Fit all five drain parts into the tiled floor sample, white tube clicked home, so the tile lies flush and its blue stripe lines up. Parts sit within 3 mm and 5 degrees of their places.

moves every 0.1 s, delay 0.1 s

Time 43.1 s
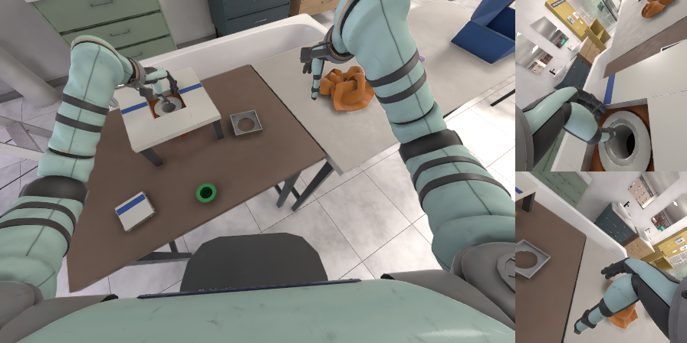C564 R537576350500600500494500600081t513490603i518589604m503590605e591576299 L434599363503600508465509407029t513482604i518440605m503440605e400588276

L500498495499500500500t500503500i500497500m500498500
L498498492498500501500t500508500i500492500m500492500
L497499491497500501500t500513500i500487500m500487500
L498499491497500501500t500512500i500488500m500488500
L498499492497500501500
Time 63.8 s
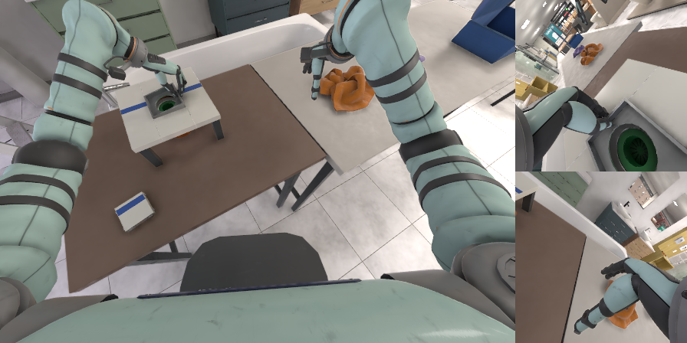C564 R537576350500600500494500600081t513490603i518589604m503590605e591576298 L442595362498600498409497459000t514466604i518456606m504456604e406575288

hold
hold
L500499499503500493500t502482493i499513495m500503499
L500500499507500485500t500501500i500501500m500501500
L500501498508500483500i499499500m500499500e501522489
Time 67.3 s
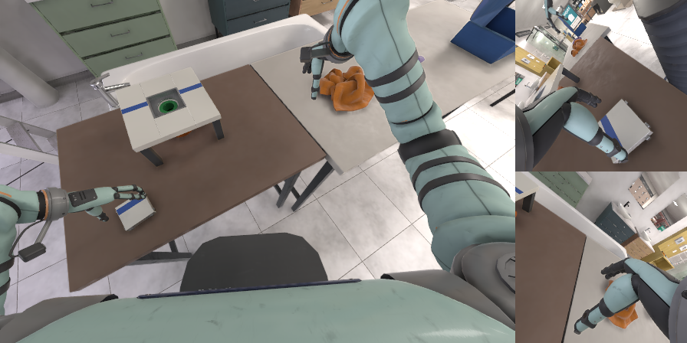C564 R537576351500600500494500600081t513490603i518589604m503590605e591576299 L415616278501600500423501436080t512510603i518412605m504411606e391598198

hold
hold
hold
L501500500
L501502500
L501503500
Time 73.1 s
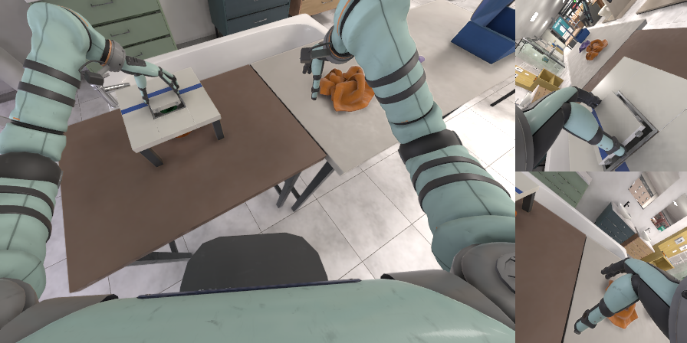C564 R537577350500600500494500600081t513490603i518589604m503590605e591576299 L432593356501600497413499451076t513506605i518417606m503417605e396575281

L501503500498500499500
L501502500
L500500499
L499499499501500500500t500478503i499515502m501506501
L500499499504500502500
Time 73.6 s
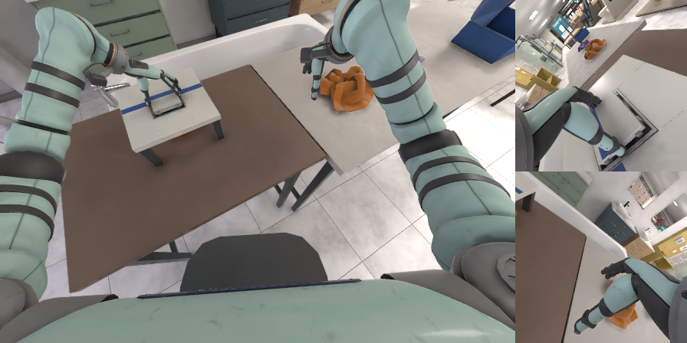C564 R537577350500600500494500600081t513490603i518589604m503590605e591576299 L432596357502600495413499451076t513506605i518417606m503417605e397575282

L502499498506500503500
L501499497504500503500
L500499497502500501500
hold
L501498499
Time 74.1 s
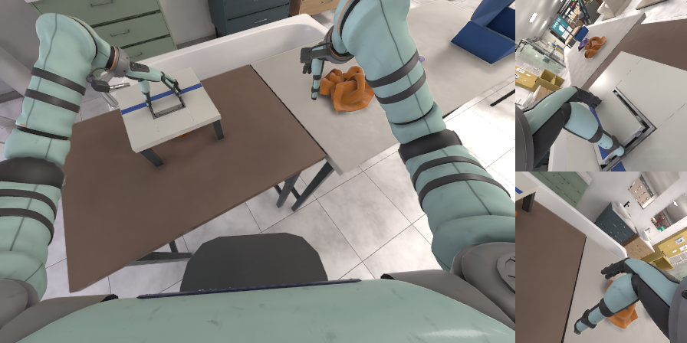C564 R537577350500600500494500600081t513490603i518589604m503590605e591576299 L432596356498600502413499451077t512506605i518417606m504416606e396577280

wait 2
L501499499t501484502i499512501m500505500
Lt500495501i500504501m500502500
Lt500501500i500499500m500499500
L500497499i500498500m500498500
L500492499t500501500i500498500m500497501
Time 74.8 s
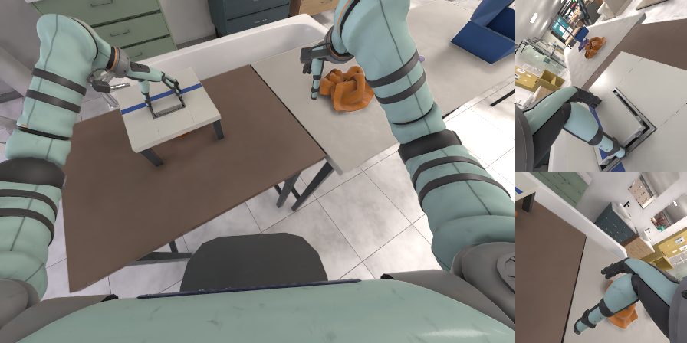C564 R537577350500600500494500600081t513490603i518589604m503590605e591576299 L432596357498600502413500451079t512508604i518416606m504416606e396577280

L500486498t500503499i500496499m500496500
L500478497m500496499
L499472495i500497499
L496467490
L492465484t501501500
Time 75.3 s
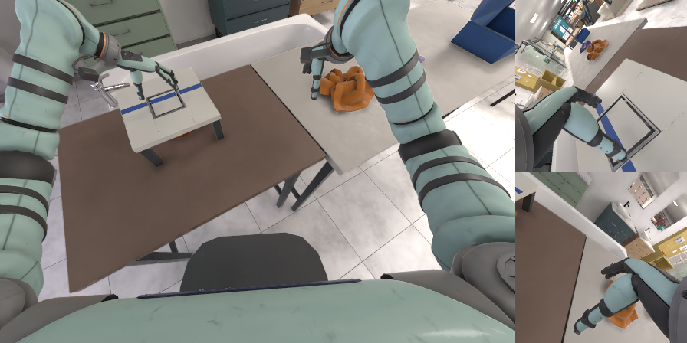C564 R537577350500600500494500600081t513490603i518589604m503590605e591576299 L432588356498600502413499451080t512510603i518412605m504411605e394572281

L491468482e489486495
L492474482
L494481486
L496487490
L498492495
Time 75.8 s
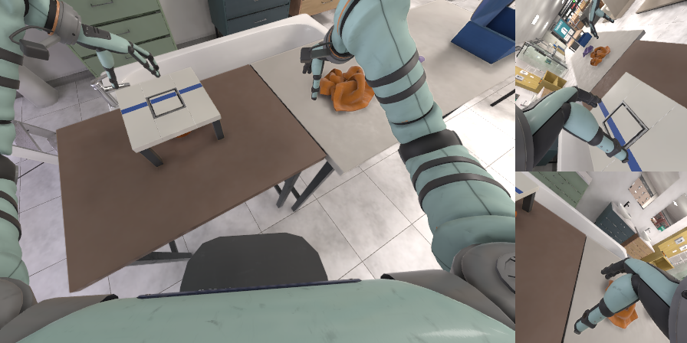C564 R537576350500600500494500600081t513490603i518589604m503590605e591576299 L427573348498600502413499451080t513511603i518411604m504411605e387564277

hold
hold
hold
hold
hold
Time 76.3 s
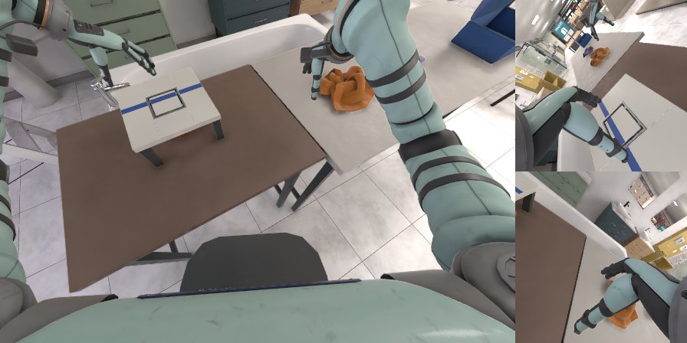C564 R537577350500600500494500600081t513490603i518589604m503590605e591576299 L427571346498600501413499451080t513511603i518411604m504411605e387563277

hold
hold
hold
hold
hold
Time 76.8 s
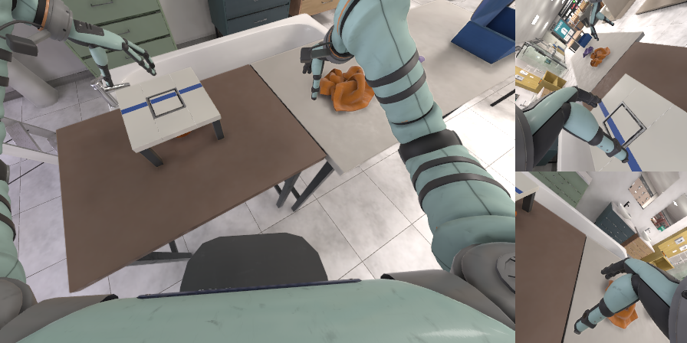C564 R537576350500600500494500600081t513490603i518589604m503590605e591576299 L427571346498600501413499451080t513511603i518411604m504411605e387563277

done
